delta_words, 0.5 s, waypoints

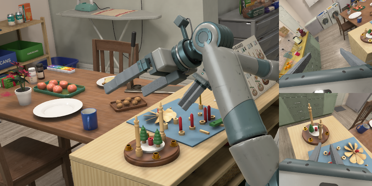R 120 730 1792, -69 70 -18, -26 -1 96, 37. L -59 385 1077, -76 52 40, 61 36 70, 128. Base. Camera 876, -3 35 94, 100 9 0

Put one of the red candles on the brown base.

R right 69 down 54 away 66 tipaway 0 L right 0 tipaway 0 B500500500
